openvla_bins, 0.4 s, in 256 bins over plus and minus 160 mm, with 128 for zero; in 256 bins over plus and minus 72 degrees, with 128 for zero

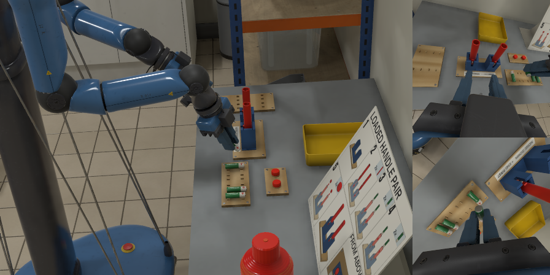R 62 13 1767, 41 67 62, 46 -74 49, 13. L -2 -136 1896, 83 55 12, -19 48 -86, 36. Base. Camera 1075, -8 -84 -54

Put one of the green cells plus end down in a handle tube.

124 88 137 160 138 162 0 87 120 119 127 123 160 98 128 128 128
